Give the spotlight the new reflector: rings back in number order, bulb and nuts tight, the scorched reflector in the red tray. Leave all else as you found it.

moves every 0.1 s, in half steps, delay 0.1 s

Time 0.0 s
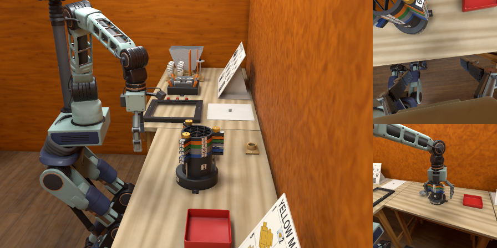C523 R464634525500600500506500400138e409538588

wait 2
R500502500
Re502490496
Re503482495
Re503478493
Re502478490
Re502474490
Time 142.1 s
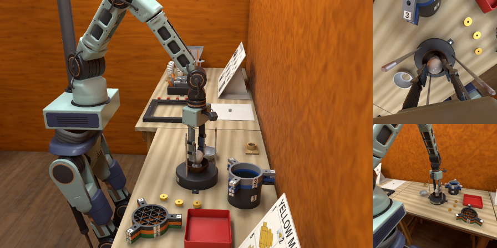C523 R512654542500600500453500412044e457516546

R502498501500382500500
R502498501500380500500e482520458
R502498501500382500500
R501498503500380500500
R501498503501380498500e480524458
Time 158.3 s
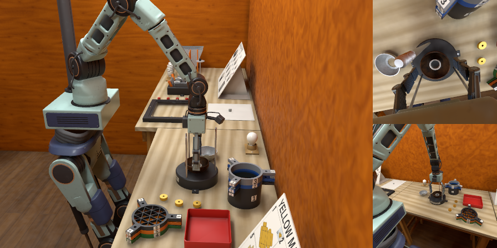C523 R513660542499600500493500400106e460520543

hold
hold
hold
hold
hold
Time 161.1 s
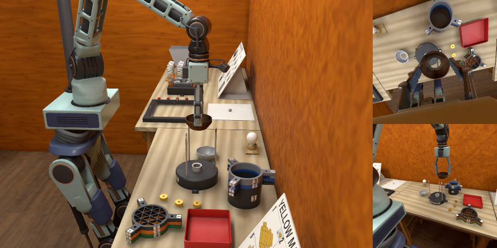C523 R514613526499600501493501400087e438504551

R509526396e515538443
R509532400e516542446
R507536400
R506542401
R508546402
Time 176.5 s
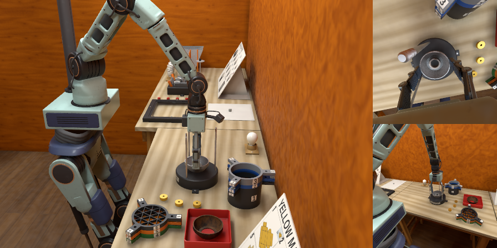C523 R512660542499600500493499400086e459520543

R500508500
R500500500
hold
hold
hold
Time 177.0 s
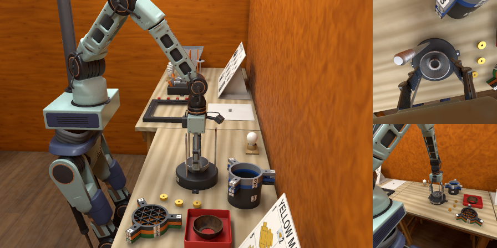C523 R512660542499600499493499400086e460520543

hold
hold
R500498500502500501511
hold
hold
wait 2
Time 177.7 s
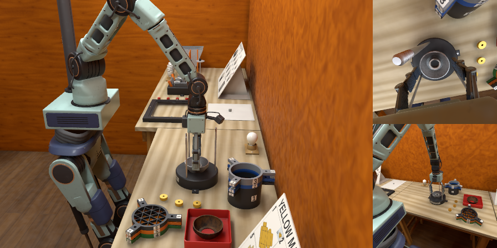C523 R512660542499600500493500400098e459520543

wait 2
R500488500
R500470500
R500444500
R498422499
R498404499
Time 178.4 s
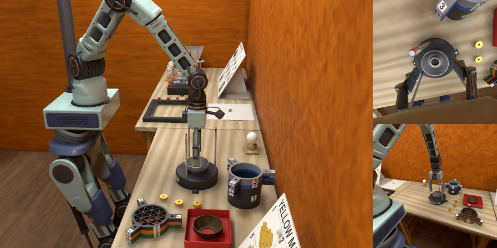C523 R513654542499600500493500400098e456517544

R500398500500500500500
R502398501
R502402501
R506422505e469478519
R516444514
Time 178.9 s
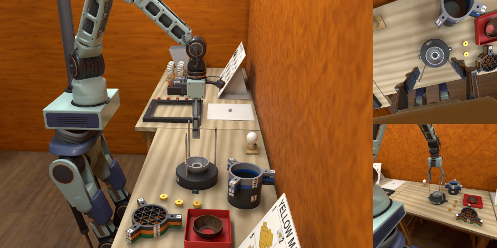C523 R513627542500600500493500400098e442505553

R539464536
R559480558500500500460
R571496571500500500460
R574506572500500500460
R578514574500500500466
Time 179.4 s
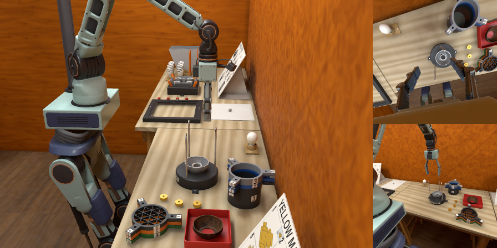C523 R524618553500600500493500400089e447505556

R579518577
R577524576
R574528574
R574534572e570554520
R574538572501500498500
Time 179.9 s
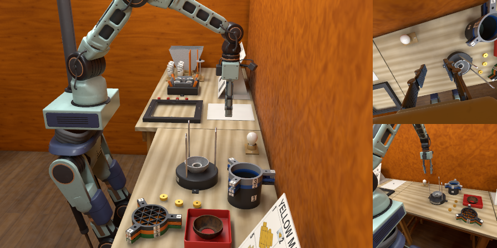C523 R545623573499600500493500400055e467516560

R573544570
R570548568
R565556564
R559564558
R548572544
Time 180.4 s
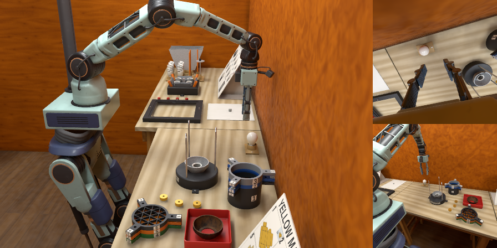C523 R564636592498600500493500400055e486535570

R536572532
R521558516
R508536506
R502516501
hold
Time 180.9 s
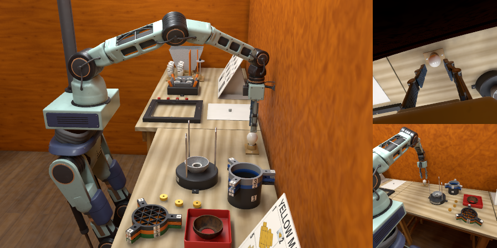C523 R572652599499600499493499400055e494549577

hold
hold
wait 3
R500510500
R500522500
R500536500
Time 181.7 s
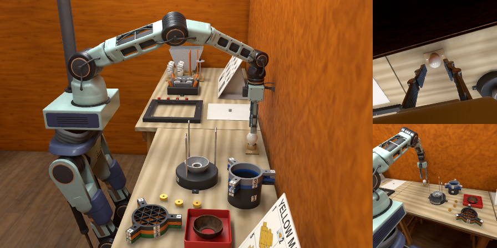C523 R572653599500600500493500400055e494550577

R500542500
R500538500
R500528500
R500514500
hold
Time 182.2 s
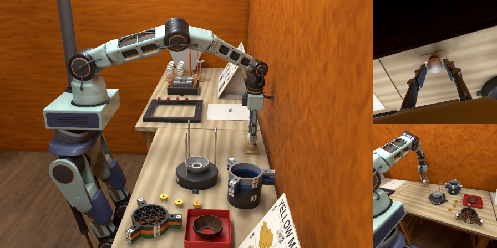C523 R572662600499600500493500400055e496555577

hold
R500500500500500500485
hold
hold
hold
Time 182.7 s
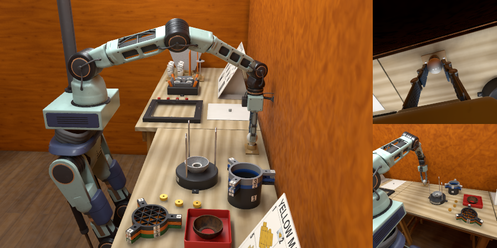C523 R572663600500600500493500400043e496555577

R500500500500500500496
hold
hold
R500488500
R498472499e493486490
R497448496500498500500
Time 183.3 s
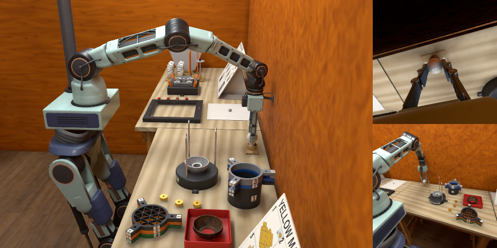C523 R572662600500600500493500400042e496554577

R492430489500492500500
R477416478500470500500
R461418464499446502500
R452422451499428502500
R446428446501420503500
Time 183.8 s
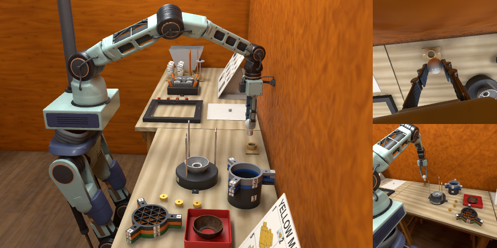C523 R568644595500600499516499401042e489541571

R443434442501416503500e445446434
R438436438499414502500e438450434
R437442437499416502500
R435442436499414502500
R437446437499414502500
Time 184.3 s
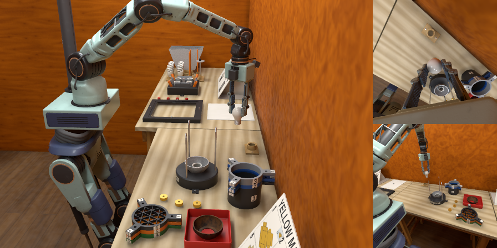C523 R552626579500600500581500441042e473525554

R436450435501414503500
R432452433501414503500e425476447
R432456433499416502500e424480449
R431460430499414502500e423482453
R430466432499416502500e423488457
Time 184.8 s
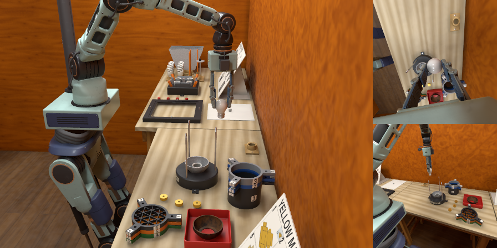C523 R534612562500600500599500517042e452516541

R429474429499416502500e421496457
R430484432499426502500
R444506445501448503500
R460530462501470503500
R481556480499486502500
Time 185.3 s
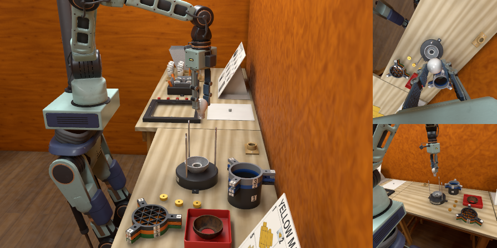C523 R515607545500600500566500575042e431515530

R494574493
R500582500
R502584501
R500586500e526534477
R500588500e527538475
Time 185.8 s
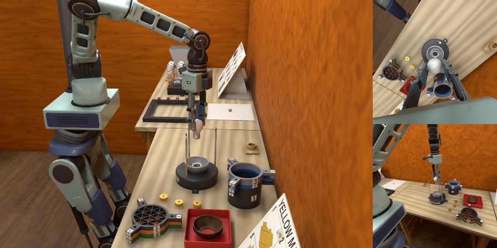C523 R513626542499600500561501579042e435521525

R500582500
R499574502
R500556500
R501534498
R500516500
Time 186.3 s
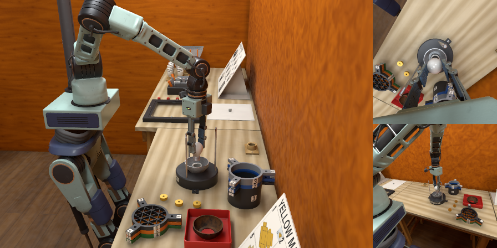C523 R513647542499600500561501579042e442530520

hold
hold
hold
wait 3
R500504500
R499510502
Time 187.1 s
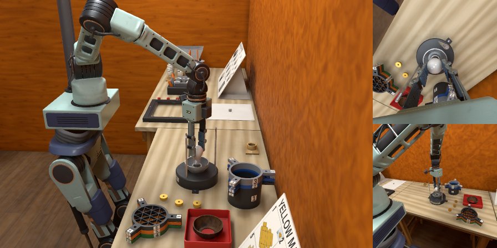C523 R513649542499600500561501579042e443531520

R501516503
R500516500
R501514498
R500512500500508500500
R500508500500546500500e506494507
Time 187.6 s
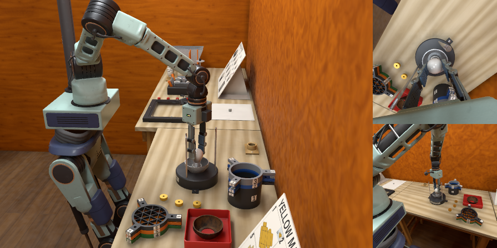C523 R513653542499600500561501579042e445532519

R500504500500588500500e509482519
R499504502500608500500
R499504502500610500500
R499504502500614500500
R499504502500612500500e516476532
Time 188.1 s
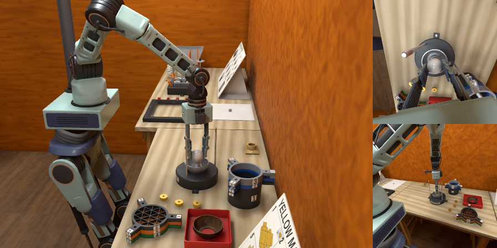C523 R513653542499600500599501516042e447527525

R499504502500612500500
R500504500500612500500
R500504500500612500500
R500504500500614500500
R500504500500614500500e518484537
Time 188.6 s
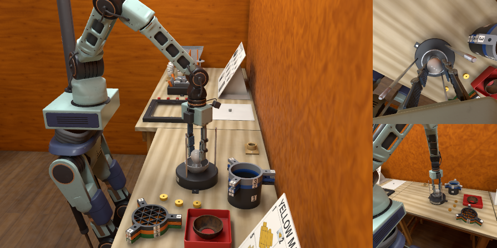C523 R512653542500600500564500423042e451520535

R500504500500614500500
R500504500500614500500
R500504500500614500500
R500504500502614501500
R500504500502612501500e518494533
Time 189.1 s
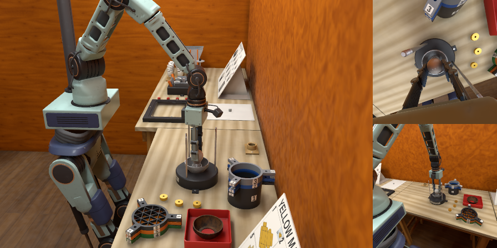C523 R512653542500600500465500406042e456516546

R500504500500614500500
R500504500500614500500
R500504500500614500500e516496532
R500504500500614500500
R500504500500612500500
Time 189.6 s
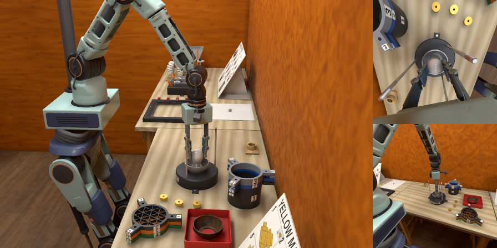C523 R513653542500600500401500484042e460514555

R498504499500612500500
R498504499500614500500
R498504499500612500500
R498504499499612502500e516504532
R498504499501614503500
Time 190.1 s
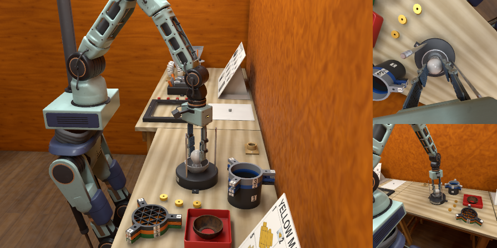C523 R513653542500600500436500577042e465513565

R497504501502614501500
R497504501499606502500
R497504501499566502500
hold
hold
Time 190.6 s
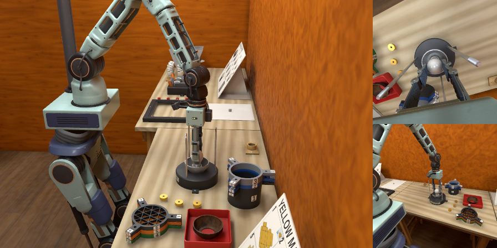C523 R513653542500600500521500598042e468514573

hold
R497502501499500502513
R497502501499492502500
R500502500500452500500
R500500500500406500500
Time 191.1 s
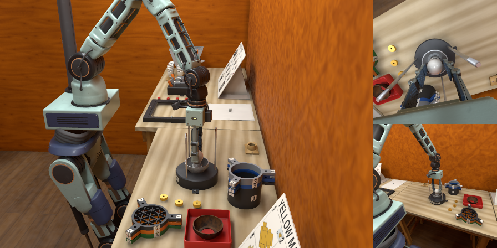C523 R512654542499600499516501599056e468514573

R500498500500386500500
R500498500500382500500e483496457
R500500500500382500500
R501500498500382500500
R500500500500380500500
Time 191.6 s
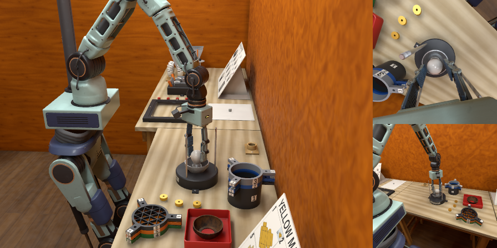C523 R512654542500600499422500562055e464513564

R500500500500382500500
R500500500502384501500e481506456
R500500500502382501500
R500500500500382500500
R500500500500382500500
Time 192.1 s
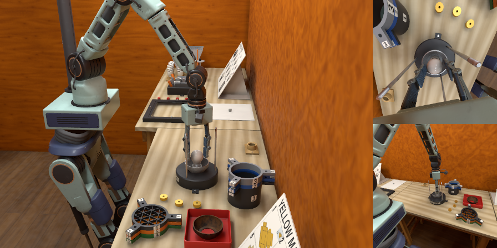C523 R512654542500600500410500456055e460514553

R500500500500382500500e483512457
R500500500500382500500
R500502500500384500500
R500500500500380500500
R500500500500382500500e482520454
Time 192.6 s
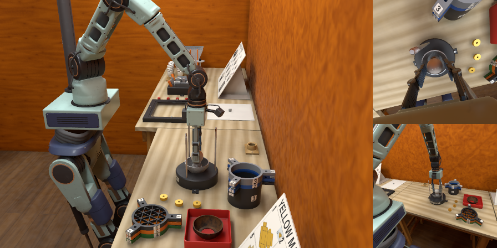C523 R513654542500600500499500400055e455517543

R500500500500390500484
R500502500500432500500
R500502500500484500500
R500502500500546500500
R500504500500596500500
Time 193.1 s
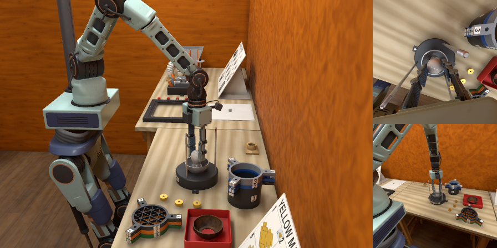C523 R512654542500600500555500416044e452520535

R500504500500618500500
R500504500500622500494e516488536
R500504500500622500500
R500504500502622501500
R500504500502622501500
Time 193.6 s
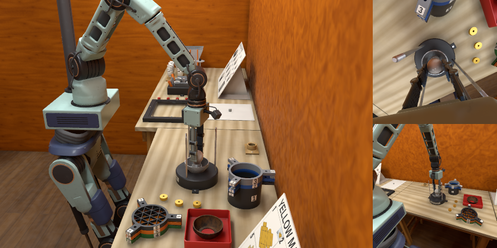C523 R512654542500600500452500412044e456516545

R500504500500620500500
R500504500500620500500
R498504499500620500500
R498504499500620500500e515496534
R498504499500620500500
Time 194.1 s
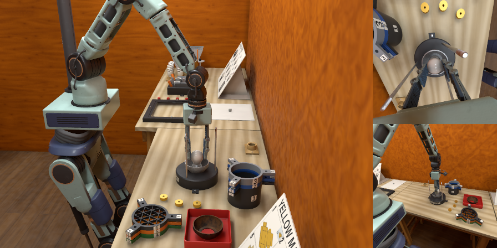C523 R513654542499600500400499504044e461514556

R498504499498622499500
R498504499498620499500
R498504499499622502500
R498504499499618502500e517502534
R498504499499622502500
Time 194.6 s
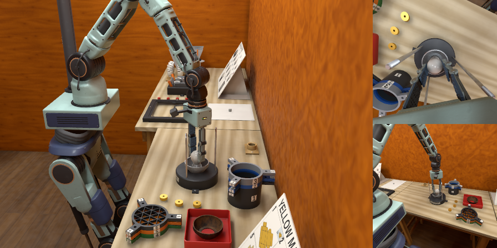C523 R513654542500600500459500591044e466514566

R498504499499614502511
R498504499499572502500
hold
R498502499500504500500
hold
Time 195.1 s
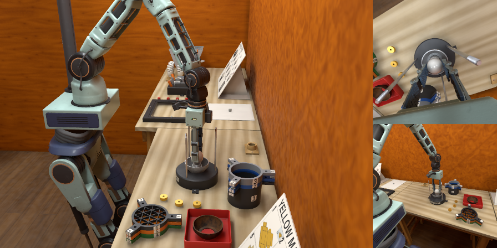C523 R513654542500600500523500597046e469514573

hold
R499500502499492502500
R500500500499450502500
R502500501500406500500
R501500498501384498500e480494458
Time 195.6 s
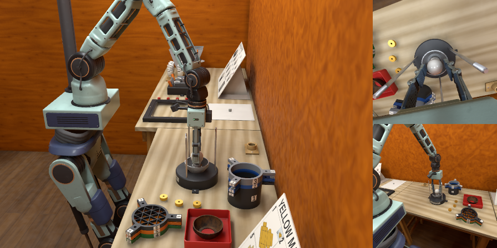C523 R512654542499600500499500600055e469514572

R500500500500380500500
R500500500500382500500
R500500500500384500500
R500500500500380500500e481502456
R500500500500380500500
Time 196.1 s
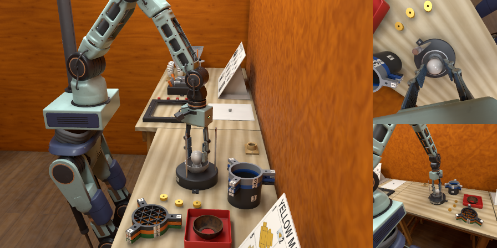C523 R512654542499600499410500544055e464514562

R500500500502380501500
R500500500502382501500
R500500500500382500500
R500500500500382500500
R500500500500380500500e480512453
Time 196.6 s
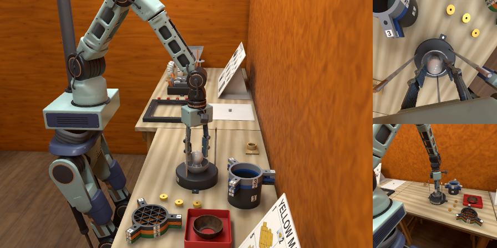C523 R512654542500600499422499438055e460515552

R500502500500382500500
R498500499502382501500
R499500502502382501500
R500500500500384500500
R500500500500388500485e484520459
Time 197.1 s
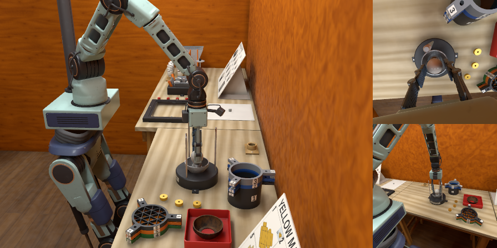C523 R512654542499600500521500402055e455518540

R500500500500430500500
hold
hold
hold
R500502500500500500494
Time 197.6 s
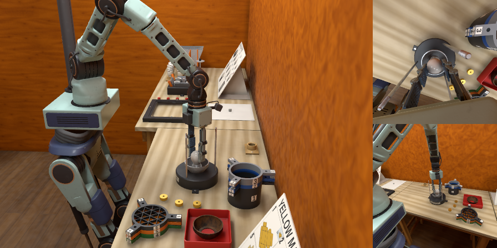C523 R512654542499600500559500419044e452521535

hold
hold
R500502500500546500500
R500502500500592500500
R500502500500612500500
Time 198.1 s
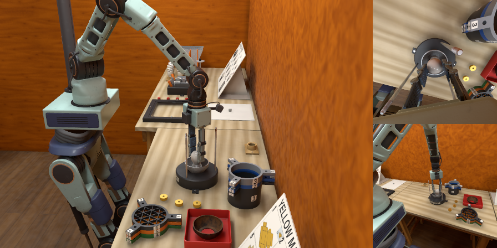C523 R512654542499600500540500408043e453520536

R500502500500612500500e516486536
R500502500500610500500
R500502500500610500500
R500502500500612500500
R501502498500610500500
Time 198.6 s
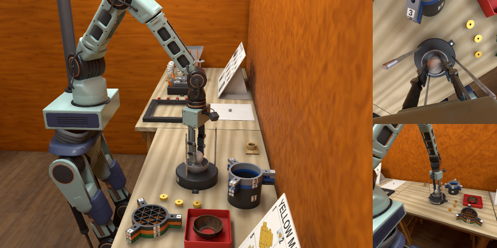C523 R512654542500600500440500420043e457516547

R501502498500608500500e515496529
R501502498500612500500
R499502497500610500500
R499502497500606500500
R499502497499588502500
